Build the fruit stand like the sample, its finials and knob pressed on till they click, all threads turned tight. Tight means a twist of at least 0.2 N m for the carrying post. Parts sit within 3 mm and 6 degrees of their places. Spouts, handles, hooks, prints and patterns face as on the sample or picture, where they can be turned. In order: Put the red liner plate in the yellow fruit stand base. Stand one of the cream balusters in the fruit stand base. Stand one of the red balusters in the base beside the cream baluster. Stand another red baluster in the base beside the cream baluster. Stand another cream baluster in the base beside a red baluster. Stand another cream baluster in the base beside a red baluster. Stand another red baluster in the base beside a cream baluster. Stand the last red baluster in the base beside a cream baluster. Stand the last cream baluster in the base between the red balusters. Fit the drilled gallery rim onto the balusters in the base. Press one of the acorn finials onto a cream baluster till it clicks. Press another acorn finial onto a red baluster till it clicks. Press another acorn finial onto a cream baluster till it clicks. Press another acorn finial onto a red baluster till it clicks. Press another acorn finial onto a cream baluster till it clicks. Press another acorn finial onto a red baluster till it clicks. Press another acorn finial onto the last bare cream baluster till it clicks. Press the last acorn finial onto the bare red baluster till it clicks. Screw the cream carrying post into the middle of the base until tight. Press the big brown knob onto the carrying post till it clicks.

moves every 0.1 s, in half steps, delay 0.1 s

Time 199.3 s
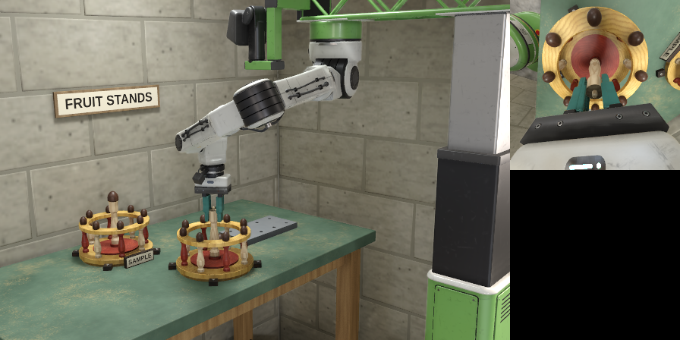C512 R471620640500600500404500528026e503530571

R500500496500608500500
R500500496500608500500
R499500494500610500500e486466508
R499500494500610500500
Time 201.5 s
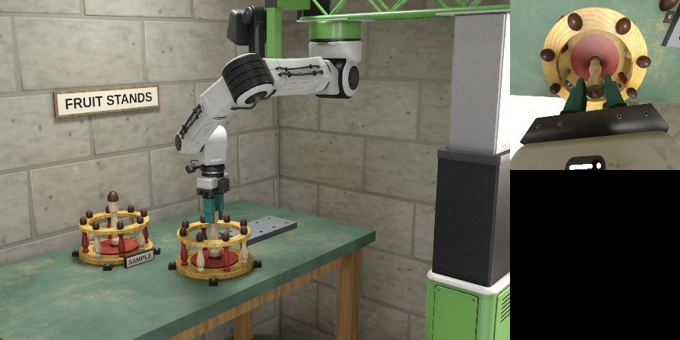C512 R471620639500600500542500591034e497517575

R500500500500394500500e508520491
R500500500500390500500
R500500500500390500500
R500498500500390500500e513524491
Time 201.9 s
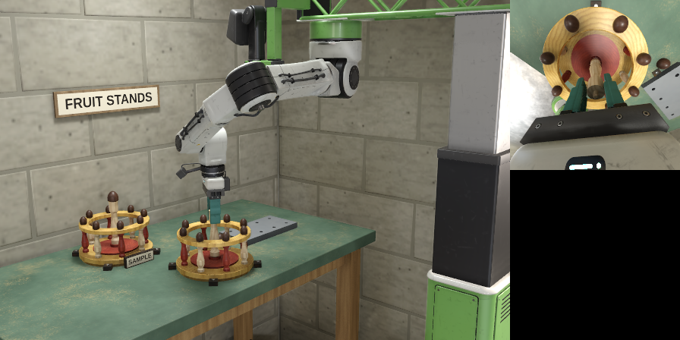C512 R471621639500600500468500595034e499521573

R500500500500390500500
R500500500500390500500
R500500500500390500500
R500498500500390500500e514526492
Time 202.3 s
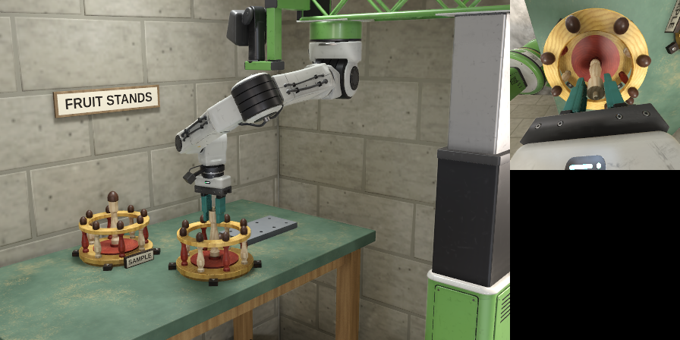C512 R471621639500600500410500543034e503527571

R500500500500390500500
R500500500500388500500
R502500501500388500500
R502500501500390500500
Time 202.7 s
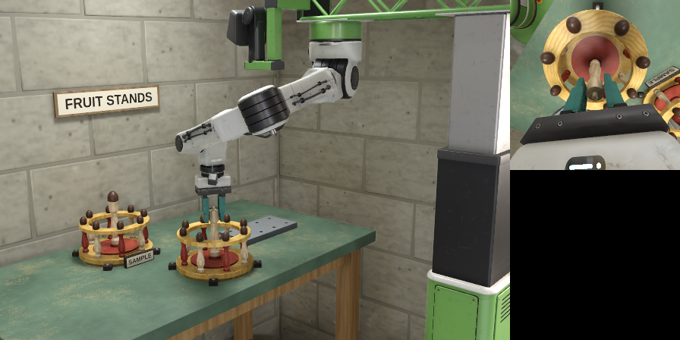C512 R471621639500600500407500464034e506534570

R501500498500390500500e517534499
R500498500500390500500
R500500500500390500500
R500500500500390500500e518540502
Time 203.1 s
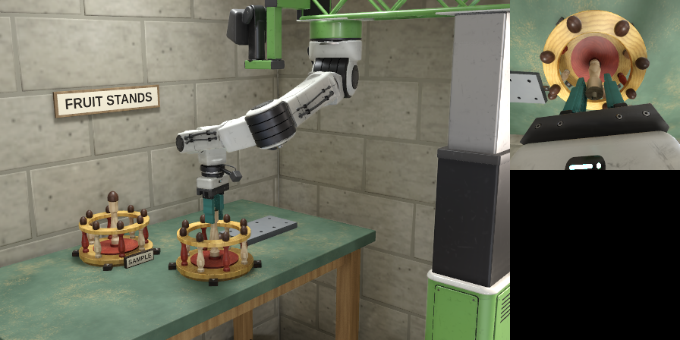C512 R471620640500600500461500408034e510542569

R500500500500390500500
R500500500500390500500
R500500500500390500500
R500498500500390500500e521544508
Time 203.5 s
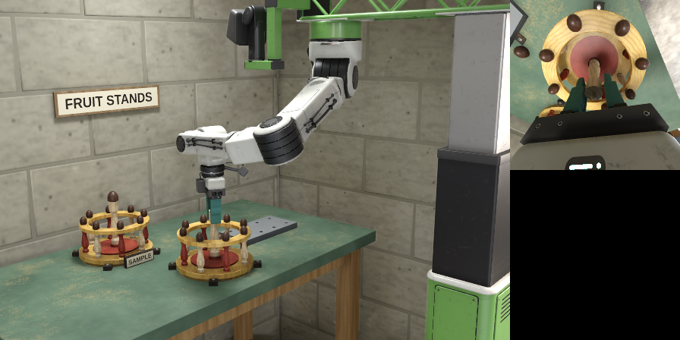C512 R471621639500600500539500408034e515551570

R502498501500390500500
R502500501500390500500
R500500500500400500500e521546515
R500500500500416500500
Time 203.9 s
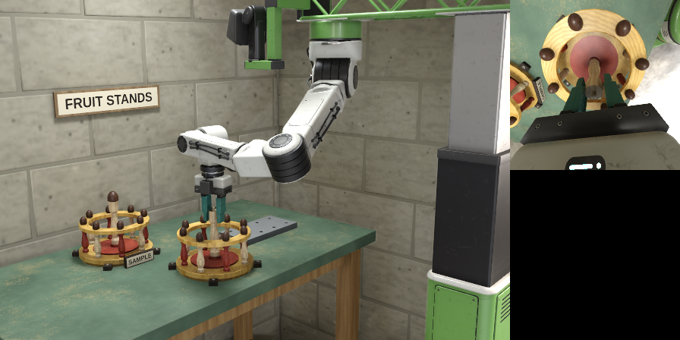C512 R471620639500600500593500464034e519562572

R500500500500442500500
R500500500500474500500
R500500500500494500500
hold
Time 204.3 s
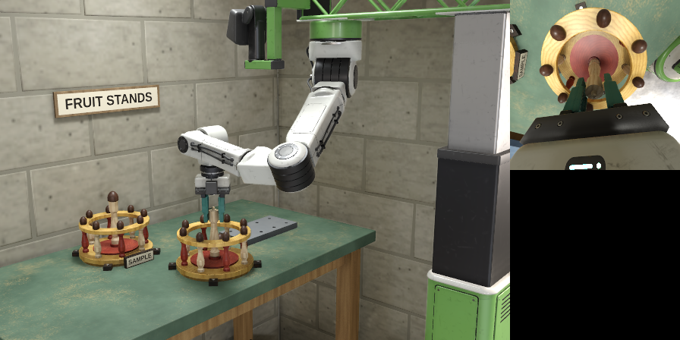C512 R471621639500600500600500497034e522568575

R500500500500500500466
hold
R502498501
hold
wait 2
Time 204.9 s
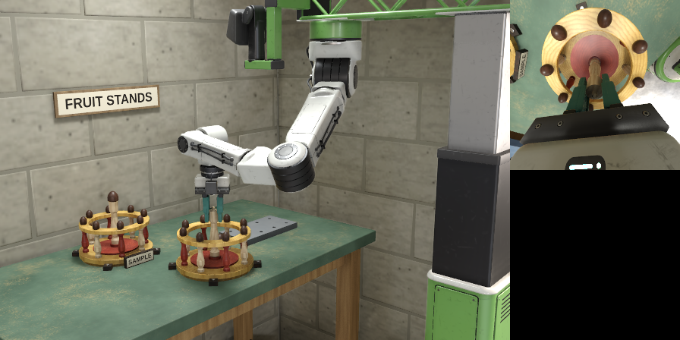C512 R470620639500600500600500498026e522568575

hold
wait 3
R502500501500528500500e491482492
R502500501500558500500
R502500501500586500500
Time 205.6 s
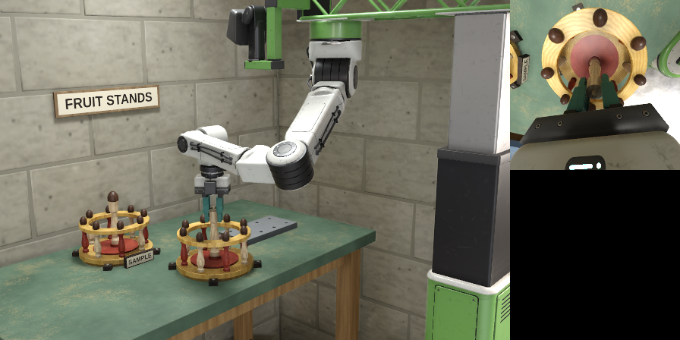C512 R470620639500600500599500485026e521567574

R503500499500602500500e477450483
R503500499500612500500
R503500499500614500500
R503500499500614500500e479448489
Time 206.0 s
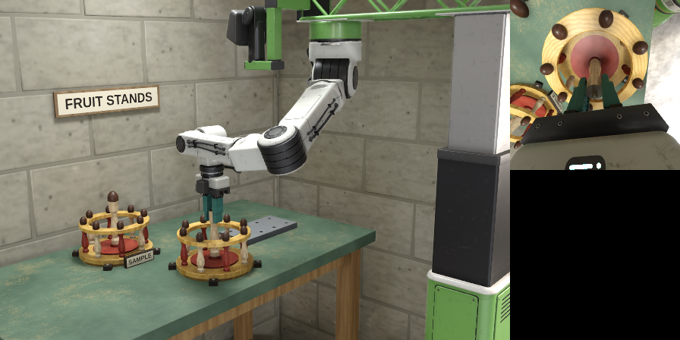C512 R470621639500600500563500422026e517557571

R504500500500614500500
R506500499500614500500
R504500498500614500500
R504500498500612500500e482452496
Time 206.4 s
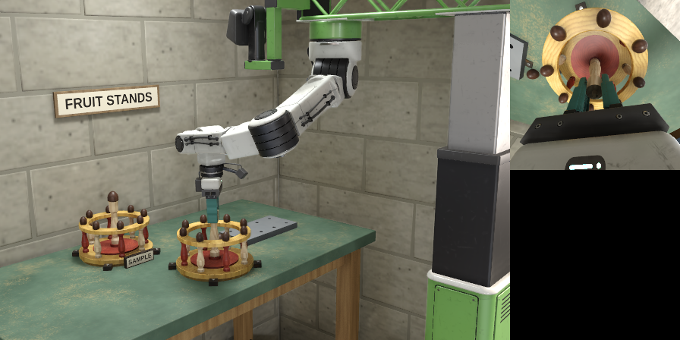C512 R470621640500600500486500401026e512547570

R504500498500612500500
R505500496500614500500
R505500496500614500500
R503500495500614500500e485460502
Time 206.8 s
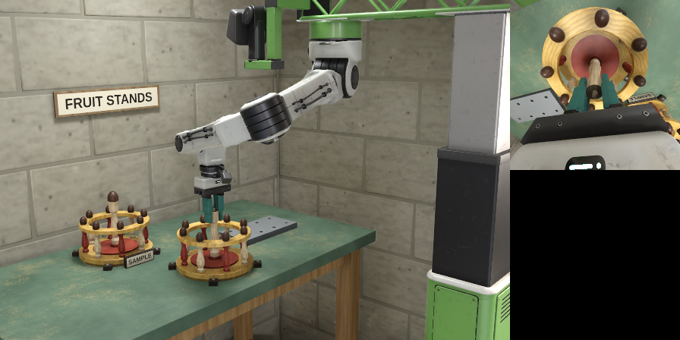C512 R470621640500600500418500442026e507538570

R503500495500614500500
R503500495500612500500
R503500495500612500500e489466503
R501500494500614500500
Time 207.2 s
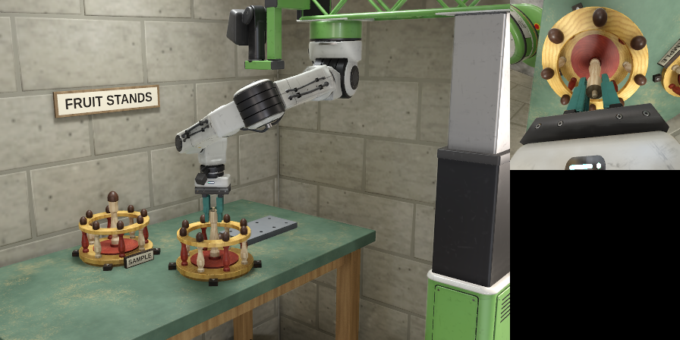C512 R471621640500600500402500520026e504531571

R500500496500610500500
R500500496500594500500e491472504
R500500496500574500500
R500500496500546500500
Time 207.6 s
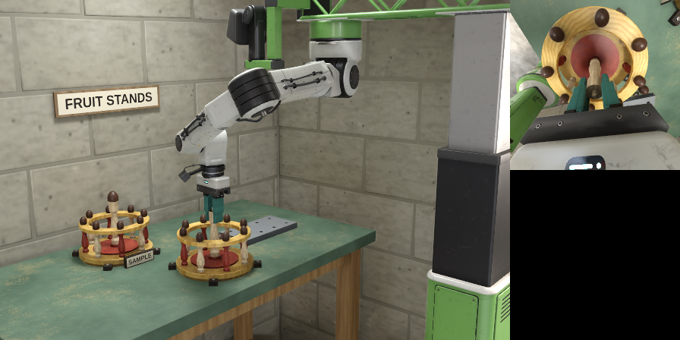C512 R471621640500600500439500579026e501525573

R500500496500522500500
R500500496500512500500
hold
hold
R500500496500508500515
